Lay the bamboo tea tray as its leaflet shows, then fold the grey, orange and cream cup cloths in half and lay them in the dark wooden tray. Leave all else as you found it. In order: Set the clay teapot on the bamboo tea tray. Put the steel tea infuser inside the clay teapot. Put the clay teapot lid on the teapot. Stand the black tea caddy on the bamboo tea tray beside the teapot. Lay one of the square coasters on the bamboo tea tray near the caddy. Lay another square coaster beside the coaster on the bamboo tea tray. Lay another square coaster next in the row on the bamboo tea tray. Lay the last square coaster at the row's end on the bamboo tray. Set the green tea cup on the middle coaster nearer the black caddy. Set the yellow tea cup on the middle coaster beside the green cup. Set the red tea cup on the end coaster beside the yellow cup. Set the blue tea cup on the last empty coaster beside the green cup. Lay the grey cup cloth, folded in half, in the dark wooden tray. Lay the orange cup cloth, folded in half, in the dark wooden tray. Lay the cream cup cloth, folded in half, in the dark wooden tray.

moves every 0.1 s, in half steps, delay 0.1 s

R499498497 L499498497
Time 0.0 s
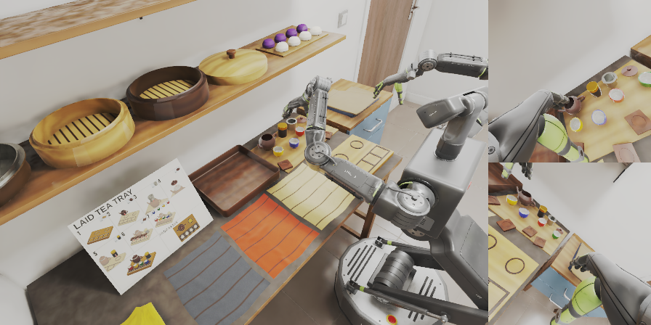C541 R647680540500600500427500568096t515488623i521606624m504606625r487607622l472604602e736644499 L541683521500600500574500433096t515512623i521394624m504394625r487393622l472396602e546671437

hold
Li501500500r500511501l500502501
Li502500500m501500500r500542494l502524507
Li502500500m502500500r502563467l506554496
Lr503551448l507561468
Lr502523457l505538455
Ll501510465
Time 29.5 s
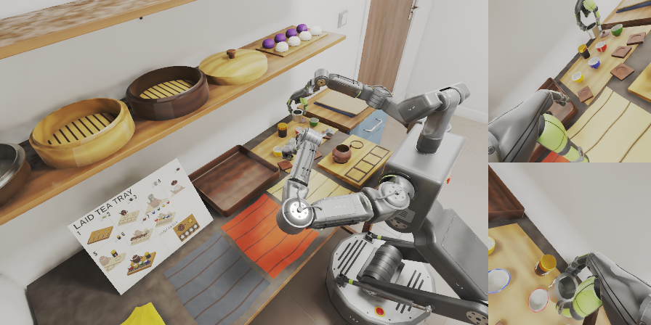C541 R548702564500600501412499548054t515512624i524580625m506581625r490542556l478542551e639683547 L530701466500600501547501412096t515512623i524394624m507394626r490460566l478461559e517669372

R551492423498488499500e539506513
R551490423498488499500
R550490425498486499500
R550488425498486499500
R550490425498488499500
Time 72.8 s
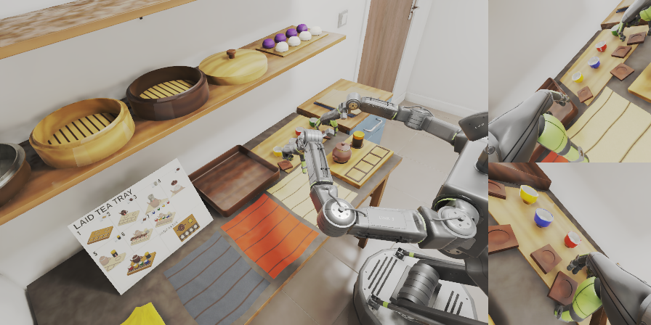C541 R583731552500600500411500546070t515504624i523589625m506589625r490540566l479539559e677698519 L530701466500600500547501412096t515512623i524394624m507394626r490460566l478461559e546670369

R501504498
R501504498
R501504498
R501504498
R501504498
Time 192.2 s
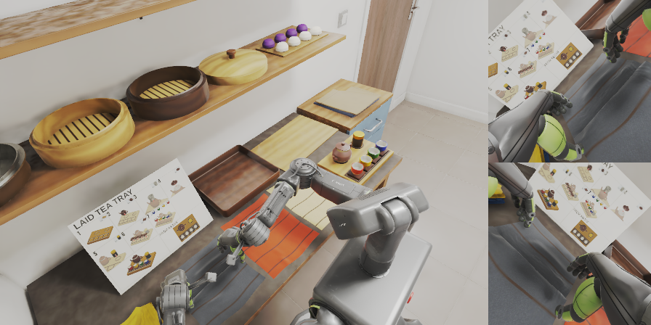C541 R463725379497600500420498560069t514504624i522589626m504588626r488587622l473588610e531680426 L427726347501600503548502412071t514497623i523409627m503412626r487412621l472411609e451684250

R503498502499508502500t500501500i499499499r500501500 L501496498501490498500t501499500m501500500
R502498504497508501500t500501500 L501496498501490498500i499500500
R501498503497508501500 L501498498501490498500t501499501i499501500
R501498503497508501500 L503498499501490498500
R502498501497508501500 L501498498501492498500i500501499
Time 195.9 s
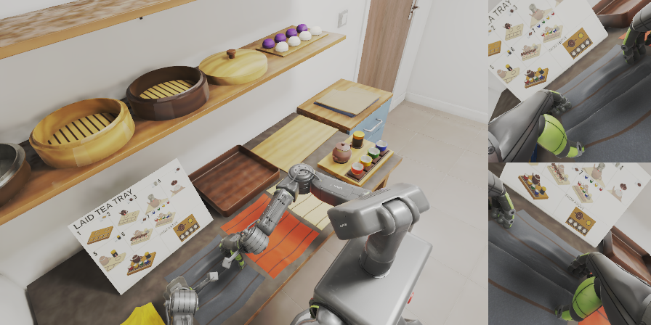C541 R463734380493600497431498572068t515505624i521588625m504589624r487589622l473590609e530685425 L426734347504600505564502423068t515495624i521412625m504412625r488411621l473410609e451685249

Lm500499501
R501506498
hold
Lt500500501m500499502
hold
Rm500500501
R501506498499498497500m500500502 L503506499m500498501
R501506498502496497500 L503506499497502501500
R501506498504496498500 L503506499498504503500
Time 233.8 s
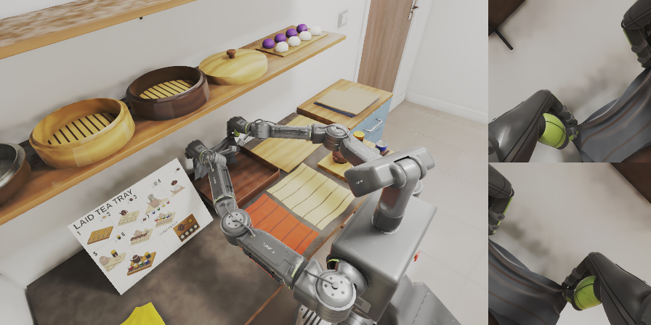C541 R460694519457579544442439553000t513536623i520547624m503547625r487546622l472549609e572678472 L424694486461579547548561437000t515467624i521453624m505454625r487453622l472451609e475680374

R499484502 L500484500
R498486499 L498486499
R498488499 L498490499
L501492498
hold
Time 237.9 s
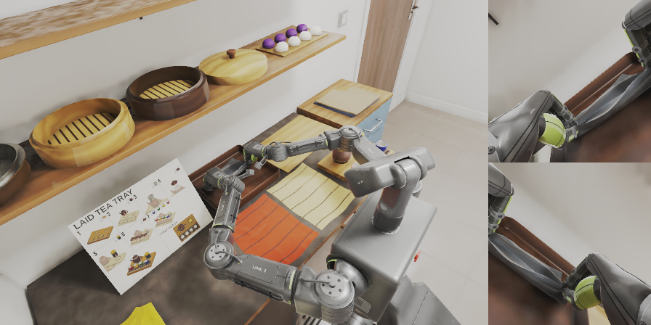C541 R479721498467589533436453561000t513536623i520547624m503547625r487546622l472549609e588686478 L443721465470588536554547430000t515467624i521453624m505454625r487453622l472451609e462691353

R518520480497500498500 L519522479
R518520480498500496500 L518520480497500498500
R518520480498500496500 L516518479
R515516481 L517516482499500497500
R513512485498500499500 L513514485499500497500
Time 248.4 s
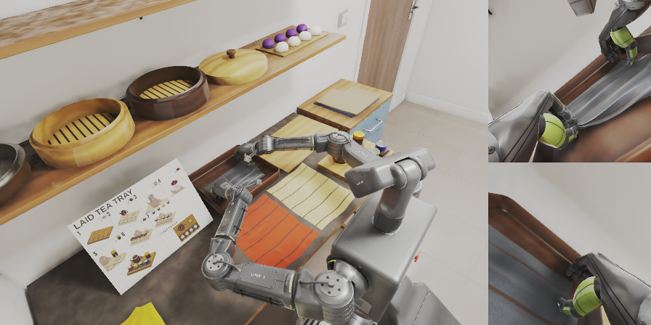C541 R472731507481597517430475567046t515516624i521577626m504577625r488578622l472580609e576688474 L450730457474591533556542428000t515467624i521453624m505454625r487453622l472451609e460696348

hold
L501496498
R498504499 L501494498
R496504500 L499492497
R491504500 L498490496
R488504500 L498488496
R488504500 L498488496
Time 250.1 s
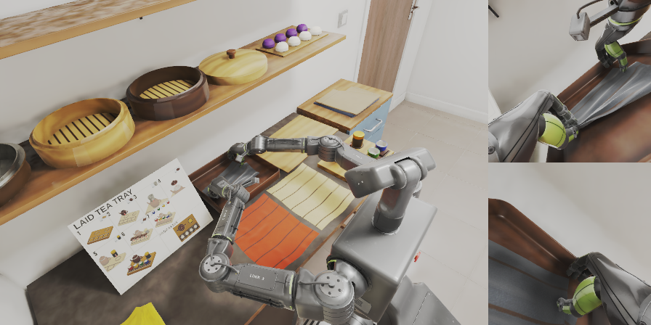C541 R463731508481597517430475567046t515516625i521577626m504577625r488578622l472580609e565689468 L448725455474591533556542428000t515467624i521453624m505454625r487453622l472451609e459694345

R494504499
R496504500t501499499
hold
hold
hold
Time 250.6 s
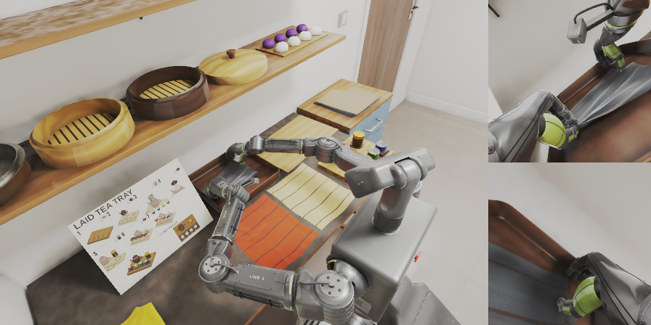C541 R461731509482597517430475567046t515516624i521577626m504577625r488578622l472580609e563689466 L447725455474591533556542428000t515467624i521453624m505454625r487453622l472451609e459694345

R502496497500504500500t500498501i500501500m500501500r500501500l500501500
R504488498501506498500
R505480496500508496500m500501500
R508476493500510491500
R513482489501516487500t500501500
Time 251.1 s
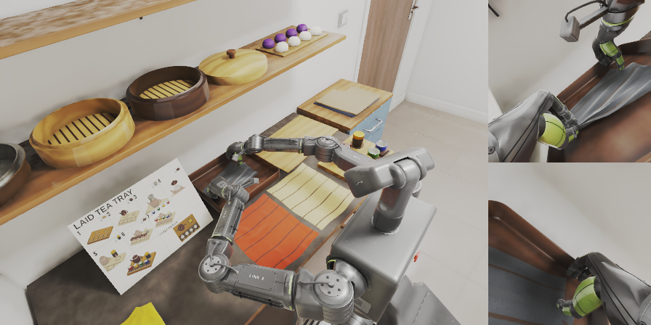C541 R462729508485597518433477570049t515514625i521578626m504578625r488579622l472581609e562687466 L447725455474591533556542428000t515467624i521453624m505454625r487453622l472451609e459694345

R520488489500522484500
R524494486498524483500
R526498487498522483500
R526500487498522483500
R526502487499522481500
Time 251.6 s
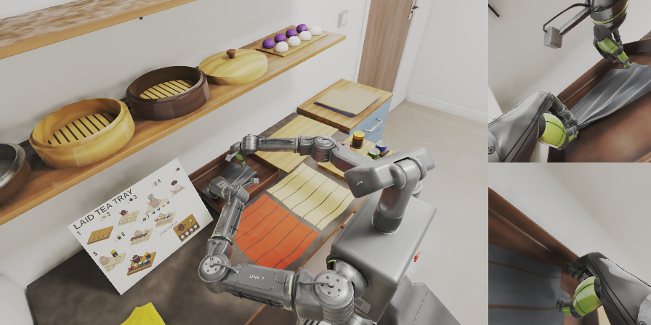C541 R468727505503598518445487583049t515515625i521578626m504578625r488579622l472581609e558683463 L447725455474591533556542428000t515467624i521453624m505454625r487453622l472451609e459694345

R526504487499522481500
R526504487498522483500
R524508490499518486500
R521512496499512490500
R515514497498506495500
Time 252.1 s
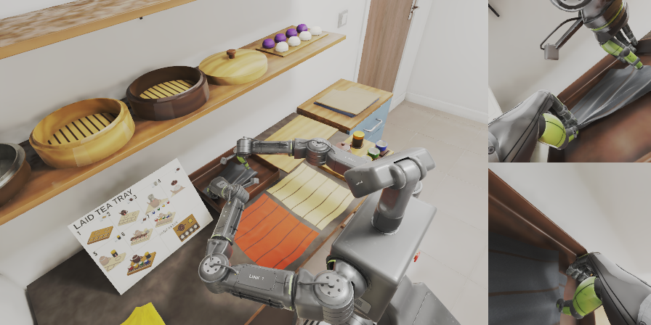C541 R475729502521597514461495592049t515515625i521578626m504578625r488579622l472581609e552682457 L447725455474591533556542428000t515467624i521453624m505454625r487453622l472451609e459694345

R511510497500504496500
R507504499
R503500499
hold
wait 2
R502502497498500499500
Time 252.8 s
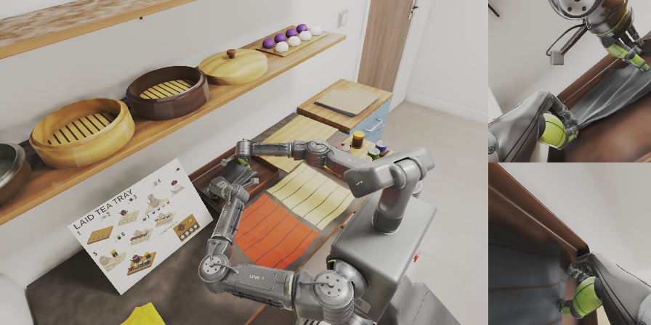C541 R477731502524596513463496593049t515515625i521578626m504578625r488579622l472581609e551684456 L447725455474591533556542428000t515467624i521453624m505454625r487453622l472451609e459694345

R500506496
R502508497
R504506498
R503506499
hold
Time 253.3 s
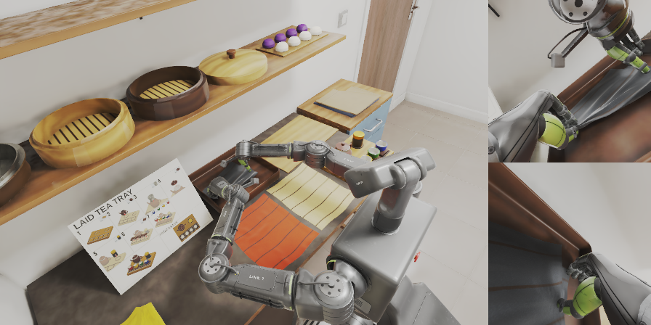C541 R477733501524596513463497593048t515515624i521578626m504578625r488579622l472581609e550684456 L447725455474591533556542428000t515467624i521453624m505454625r487453622l472451609e459694345

hold
R504506500
Ri500501500
hold
hold
Rt502499500
R504506500498500499500i501501500
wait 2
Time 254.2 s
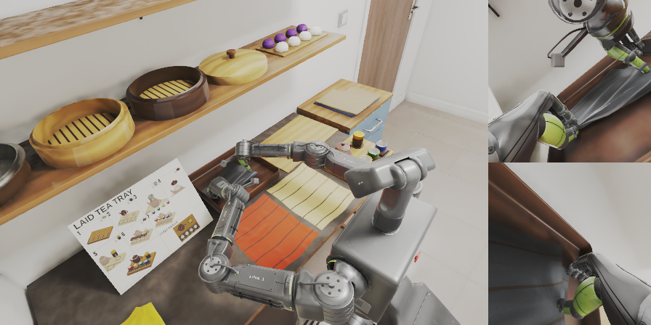C541 R477733501525596512463498593048t515515624i521578625m504578625r488579622l472581609e550684455 L447725455474591533556542428000t515467624i521453624m505454625r487453622l472451609e459694345

R504504500500498500500t502497500i501503500m500502500r500502500l500502500
R505506498500496500500t502496500i500504500
R506506497500494500500t502494500i500506500m500504500r500504500l500504500
R507506495498494499500t501493500i500506500
R509506496498494499500t501491500i500507499m500504500r500504500l500504500
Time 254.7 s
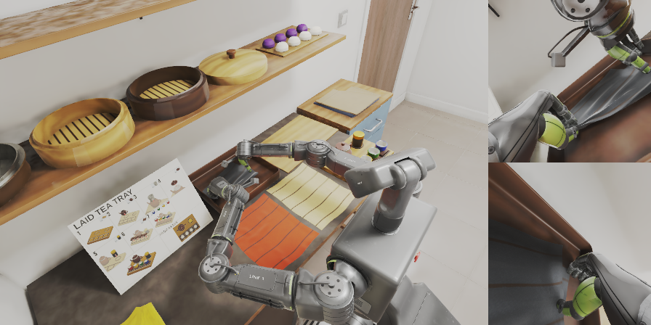C541 R477733501524596513460498592054t515513624i521582625m504581625r488582622l472584609e551684457 L447725455474591533556542428000t515467624i521453624m505454625r487453622l472451609e459694345

R509506496500494500500t501492500
R507504495500494500500t501491500i500507500m500504500r500504500l501501500
R507506495500494500500t501492500i500503500l501501500
R507506495500496500500t502491500i500501501m500504500r500504500l500504499
R507504495500496500500
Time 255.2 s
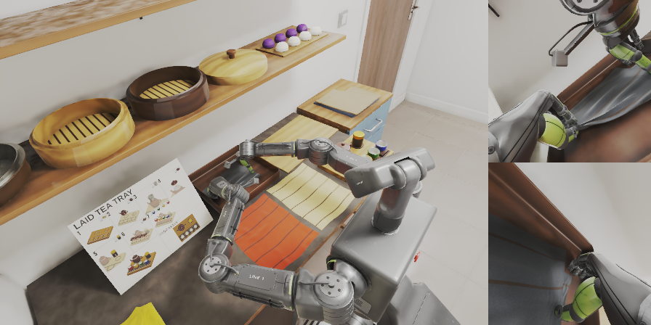C541 R478733500524596514455498589070t515504624i521590625m504587625r488587622l473588609e555685460 L447725455474591533556542428000t515467624i521453624m505454625r487453622l472451609e459694345

R507504495500494500500t502493500i500501501m500504500r500503500l500504499
R507506495t501496500r500502500
R507506495500496500500t501498500l500501500
Rt501500500
Rt501502500i500498500
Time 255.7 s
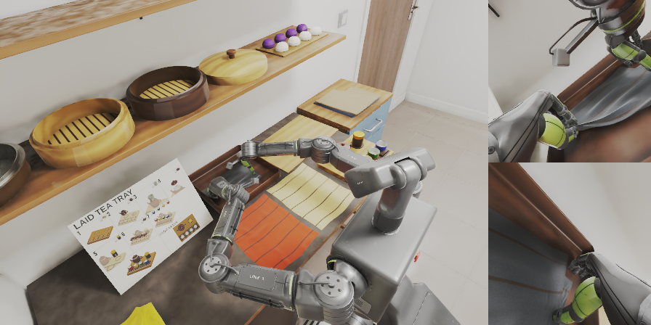C541 R479733499523596515452498588079t515497624i521592626m504591625r487591622l473593608e557685462 L447725455474591533556542428000t515467624i521453624m505454625r487453622l472451609e459694345

Rt501503500
hold
Rt501504501i501498500
Rt501505501i501497500
Rt501506501
Rt501506501
Rt501506501
Rt501506501
R503498499t501506500
R502494501i500497500
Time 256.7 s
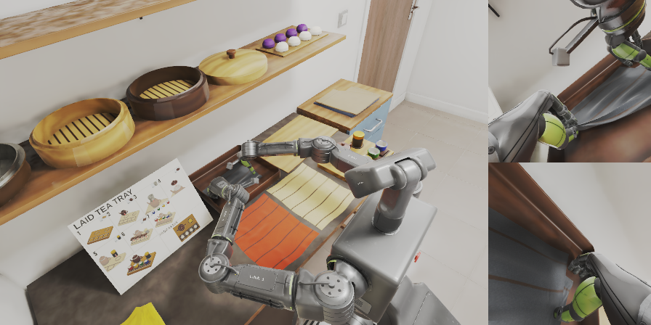C541 R479733499523596514452499587074t514502625i521591625m504591625r487591622l472593608e557685462 L447725455474591533556542428000t515467624i521453624m505454625r487453622l472451609e459694345

R502492501t502504500i500499500
R503488499t501502500i500501500
R504484498t500509500i500491500m500492500r500492500l500493501
R504488498500502500500t499511500i500488500m500488500r500488500l500488501
R504494498t499511500i500488500m500488500r500488500l500487501
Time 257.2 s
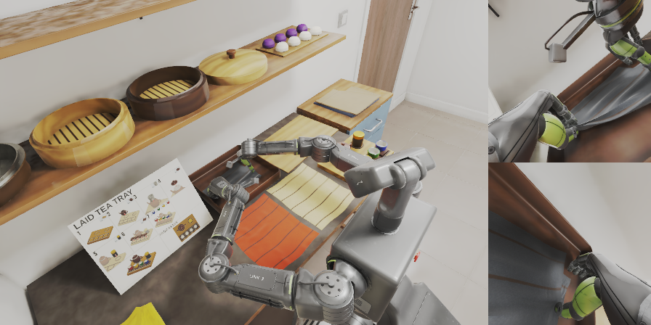C541 R479731499523596515452498588060t516511625i521585625m504587626r487587622l473588609e558684463 L447725455474591533556542428000t515467624i521453624m505454625r487453622l472451609e459694345

R505496496500504500500t499503500i500495500m500490500r500494500l500495500
R505496496500506500500t500502500i500495500m500495500r500495500l500495500
R506498494502506501500t500502500m500496500r500496500
R507498492502506501500t500501500i500498500m500499500
R508498491500508500500m500499500
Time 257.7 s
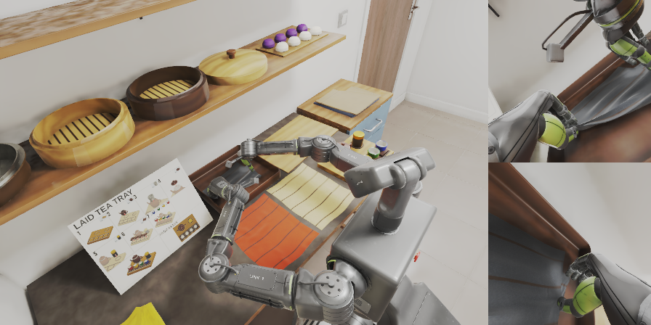C541 R480730498523596514456498590041t515518625i521574625m504574625r488575622l472576609e557683462 L447725455474591533556542428000t515467624i521453624m505454625r487453622l472451609e459694345

R508498491500508500500t500501500
R506498490500508500500
R507498492500508500500
R507498492500508500500t500501500
R507498492500508500500
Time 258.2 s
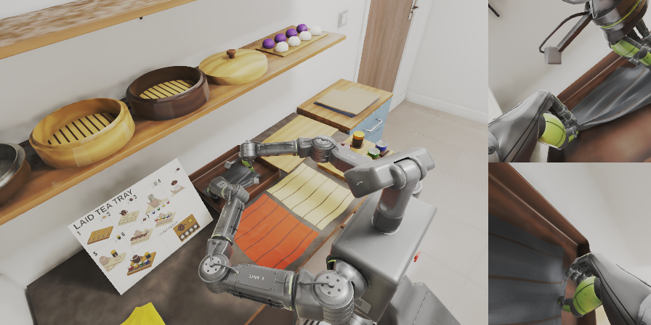C541 R481730496524596512463498593040t515519625i521574625m504574625r488575622l472576609e557684462 L447725455474591533556542428000t515467624i521453624m505454625r487453622l472451609e459694345

R505498491500506500500
R504498493502504501500
R505498496503504499500
R504498498
R502500497
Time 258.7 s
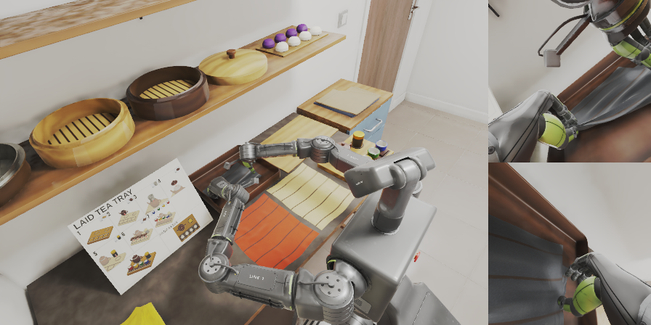C541 R482730495525596512468497595039t515520625i521574625m504574625r488574622l472576609e556684462 L447725455474591533556542428000t515467624i521453624m505454625r487453622l472451609e459694345

R503502499
R503504499
R503502499
R501500498
hold
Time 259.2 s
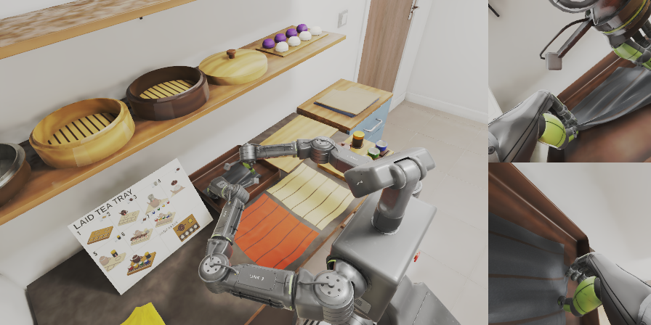C541 R482732495525596512468497595039t515520625i521574625m504574625r488574622l472576609e556684462 L447725455474591533556542428000t515467624i521453624m505454625r487453622l472451609e459694345

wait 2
R499500502499500502500
R495504504
R495508502
R498508499
R503508499
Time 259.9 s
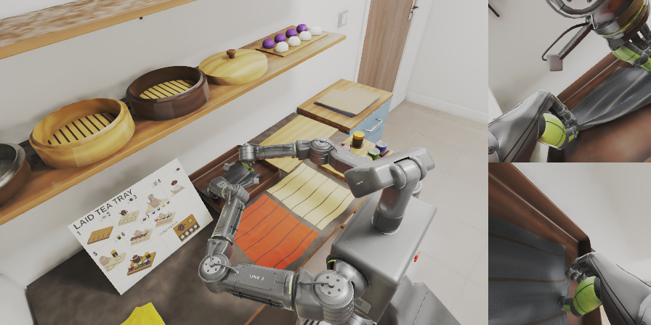C541 R481733495525596512468497595039t514519625i521574625m504574625r488574622l472576609e555685461 L447725455474591533556542428000t515467624i521453624m505454625r487453622l472451609e459694345

hold
Rt502501500
Rt503501500i500499500
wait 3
R503508499498500499500t504501500
R502506501494500499500
R502504501492500498500
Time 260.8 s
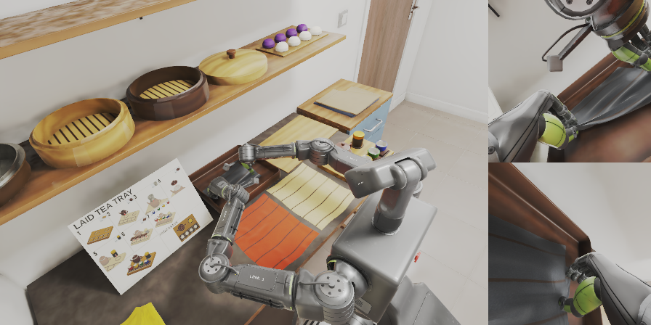C541 R481733495525596511468497595039t514519624i521574625m504574625r488574622l472576609e555685460 L447725455474591533556542428000t515467624i521453624m505454625r487453622l472451609e459694345

R503504499495500497500t503501500
hold
R504506498t499500500
Rt498500500
Rt498500500
Ri501501500
hold
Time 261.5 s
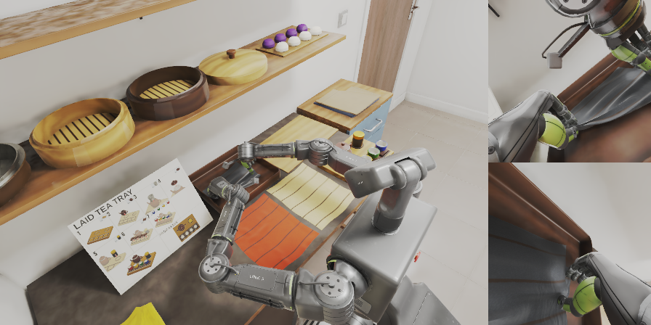C541 R481733495526596508468500595038t515520624i521573625m504574625r488574622l472576609e554685460 L447725455474591533556542428000t515467624i521453624m505454625r487453622l472451609e459694345

hold
Rt500497500i501503501m500502500r500502500l500502500
R505506496498498499500i500504501
R507506495498494499500t500496500i500506501m500503500r500503500l500504500
R507506495498492499500i501506501m500503500
R506506497498492499500t500497500i501507500m500503500r500503500l500503500
R506506497497492498500t500497500i501507500m500503500r500503500l500503500
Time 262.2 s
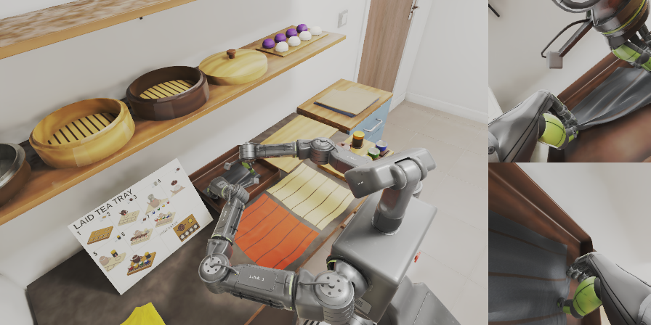C541 R481732495525596510464500593046t515516624i521576626m504578626r487577622l472580609e556685461 L447725455474591533556542428000t515467624i521453624m505454625r487453622l472451609e459694345

R507506495497492498500i501508500
R507506495498494499500t500497500i501509500m500503500r500503500l500503500
R506506497498494499500t500497500i501509500m500503500r500503500l500503500
R506504497498494499500t500496500i501510500m500503500r500504500l500503500
R506504497498494499500i501509500m500503500l500502500
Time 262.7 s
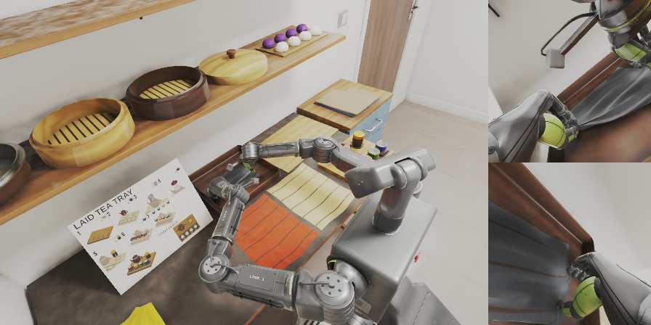C541 R482733494525596511458501591055t515512624i521583625m504582626r487582622l472585609e559685463 L447725455474591533556542428000t515467624i521453624m505454625r487453622l472451609e459694345

R508506498498494499500t500497500i501509500m500503500r500503500l500502500
R509506496498496499500l500502500
Rt500498500i501505500
R504506500499498497500
Ri501502500
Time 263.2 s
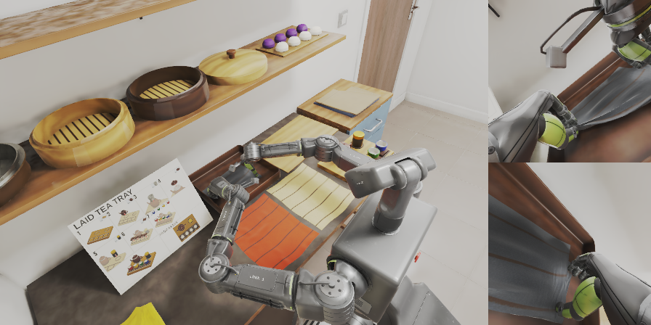C541 R483733493524596512454500589063t515509624i521590625m504585625r487585622l472588609e561685465 L447725455474591533556542428000t515467624i521453624m505454625r487453622l472451609e459694345

R504504500498500499500t500498500i501501500
Ri501500500
hold
R503498499500500500500i500499500
R503496499
R503492499498500499500i500498500
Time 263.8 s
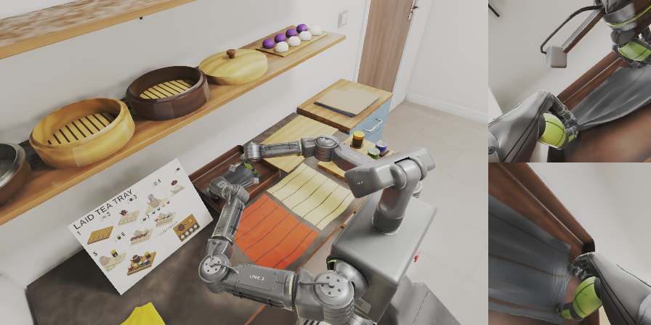C541 R483732493524596512454500589064t515508624i522589625m504585625r487585622l472588609e561685465 L447725455474591533556542428000t515467624i521453624m505454625r487453622l472451609e459694345

R504488498i499500500r500499500l501499500
R504484498t500505500i500498500m500498500r500496500l501495500
R502486501500502500500t500511499i500495500m500497499
R499490502t500502500i500498500m500498500r500498500l500499500
R499494502500504500500t500504500i500489500m500495500r500495500l500496500
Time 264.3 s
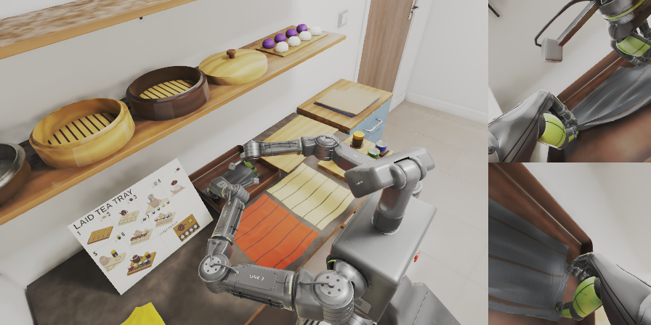C541 R483730493524596511454501589058t515512624i521586625m504583625r487582622l473583609e561684465 L447725455474591533556542428000t515467624i521453624m505454625r487453622l472451609e459694345

R499496502502506501500t500504500i500495500r500495500
R496498502502508501500t500504500i500495500m500495500r500495500
R495498504502508501500t500504500i500496500m500495500r500497500l500497500
R495498504502510501500t500503500m500499500
R495498504502510501500t500501500m500498500l500499500
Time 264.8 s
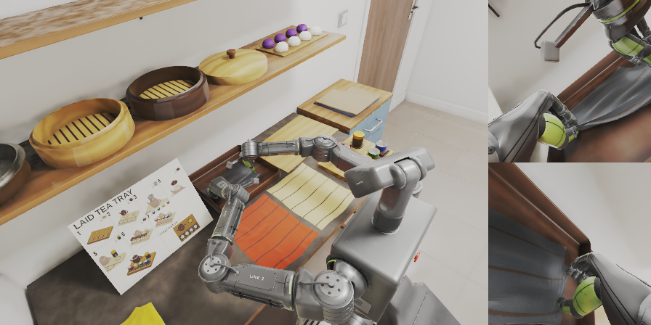C541 R482730494525596511460500591045t515517624i521577625m504577625r487577622l473579609e558684463 L447725455474591533556542428000t515467624i521453624m505454625r487453622l472451609e459694345

R495498504502508501500t500503500i500498500m500498500l500499500
R498498503502506501500t499500500i499500500m500499500
R499498502502506501500t500499500i500501500
R501498503t500499500i500501500
R500500500
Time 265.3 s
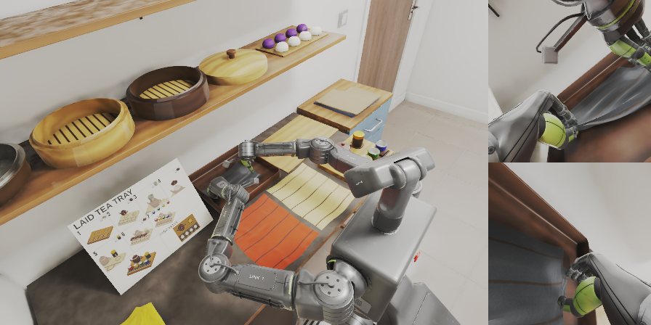C541 R481730496525596510467499594040t515519624i521574625m504575625r487576622l473577609e555684460 L447725455474591533556542428000t515467624i521453624m505454625r487453622l472451609e459694345

R501506498
R503508499
R503508499
hold
hold
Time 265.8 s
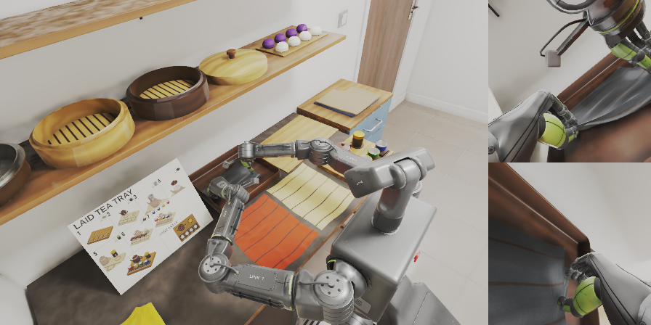C541 R481732496525596510467498594041t515519624i521575626m504575625r487576622l473577609e555685460 L447725455474591533556542428000t515467624i521453624m505454625r487453622l472451609e459694345

hold
R501498498
R501502498503502499500
R503504499
R503504499
R503504499
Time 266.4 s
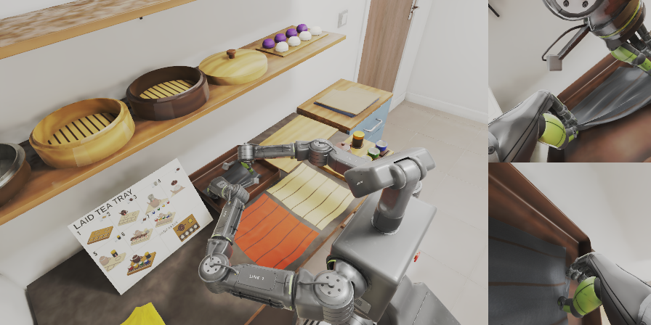C541 R481733496525596511468497595041t515519624i521575625m504575625r487576622l473577609e554686460 L447725455474591533556542428000t515467624i521453624m505454625r487453622l472451609e459694345

R503506499
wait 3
R503506499
hold
hold
Ri501500500
Rt501500500
R503506499498500499500
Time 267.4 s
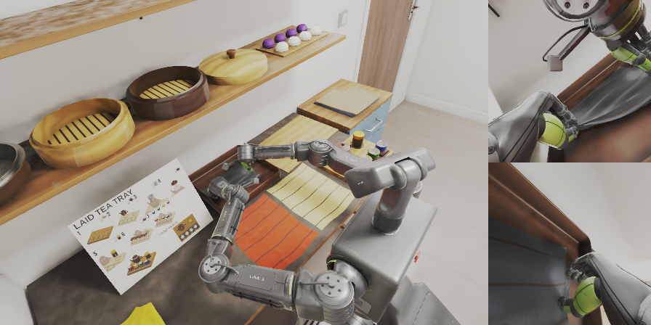C541 R480733496525596511468497595041t515519624i521575625m504575625r487576622l473577609e554686459 L447725455474591533556542428000t515467624i521453624m505454625r487453622l472451609e459694345

hold
R503506499498498499500t501498500i501502500m500502500r500502500l500502500
R506506497498494499500
R507506495498492499500t501495500i500505500m500503500r500503500l500504500
R507504495498492499500t501494501i500505501
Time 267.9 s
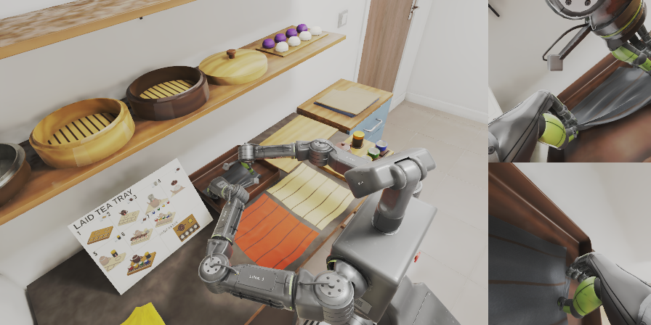C541 R481733496525596511466498594043t515518624i522576625m504577625r487577622l473579610e555686460 L447725455474591533556542428000t515467624i521453624m505454625r487453622l472451609e459694345

R507506495498492499500t501492501i500507501m500504500r500504500l500504500
R507506495500492500500t501492500i500507500
R506506497500494500500
R505506498498496499500t500494500i501506500
hold
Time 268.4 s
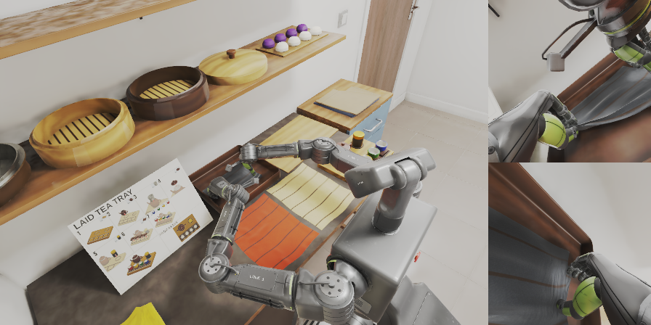C541 R481733495524596513460498591053t516513624i521581625m504581625r487582622l473584610e558686463 L447725455474591533556542428000t515467624i521453624m505454625r487453622l472451609e459694345

hold
hold
Rt500502500i500500501m500499500r500494500l500495500
Rt500509500i500496500m500498500
Rt500510500r500496500
R505506498498498499500t500505500i500498500m500500499r500502500l500501500
